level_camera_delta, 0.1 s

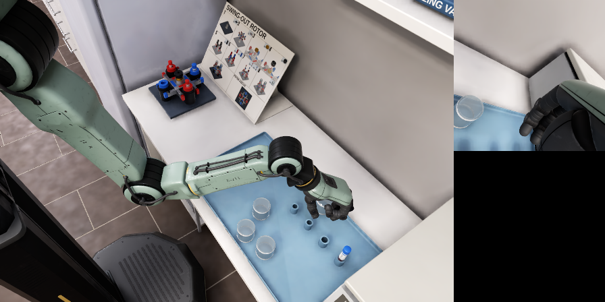R 245 797 416, 3 98 -18, 100 -2 6, 26, tips 19 34 149, 30 79 150, 8 79 150, -13 48 80. Base. Camera 949, -1 79 62, 100 2 0

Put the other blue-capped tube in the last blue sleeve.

R534501453498512500501t500499500i500501500r500500500 B500500500
